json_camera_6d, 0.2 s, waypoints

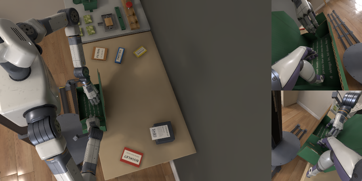R -275 235 1441, -10 45 89, -27 -87 41, 96, tips 15 -12 123, 21 105 124, 4 106 125, -13 107 122, -28 102 104. L -300 55 1555, -7 40 91, -55 -78 30, 69, tips 14 -4 124, 22 -88 125, 4 -88 125, -12 -89 121, -27 -91 109. Base. Camera 2268, 8 -39 -92
{"right": {"position": [-0.275, 0.235, 1.441], "rotation": [-0.959, 0.197, -0.204, -0.267, -0.871, 0.412], "gripper": 0.096, "thumb": [0.015, -0.012, 0.123], "index": [0.021, 0.105, 0.124], "middle": [0.004, 0.106, 0.125], "ring": [-0.013, 0.107, 0.122], "little": [-0.028, 0.102, 0.104]}, "left": {"position": [-0.300, 0.055, 1.555], "rotation": [-0.835, 0.477, -0.275, -0.545, -0.783, 0.298], "gripper": 0.069, "thumb": [0.014, -0.004, 0.124], "index": [0.022, -0.088, 0.125], "middle": [0.004, -0.088, 0.125], "ring": [-0.012, -0.089, 0.121], "little": [-0.027, -0.091, 0.109]}, "base": [0.000, 0.000, 0.000]}

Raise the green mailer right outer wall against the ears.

{"right": {"position": [-0.287, 0.215, 1.450], "rotation": [-0.957, 0.190, -0.221, -0.268, -0.869, 0.416], "gripper": 0.096, "thumb": [0.015, -0.012, 0.123], "index": [0.021, 0.106, 0.124], "middle": [0.005, 0.106, 0.125], "ring": [-0.013, 0.107, 0.122], "little": [-0.028, 0.105, 0.102]}, "left": {"position": [-0.301, 0.055, 1.566], "rotation": [-0.832, 0.482, -0.275, -0.551, -0.777, 0.305], "gripper": 0.067, "thumb": [0.015, -0.007, 0.124], "index": [0.021, -0.088, 0.125], "middle": [0.004, -0.088, 0.125], "ring": [-0.012, -0.089, 0.121], "little": [-0.027, -0.091, 0.109]}, "base": [0.000, 0.000, 0.000]}
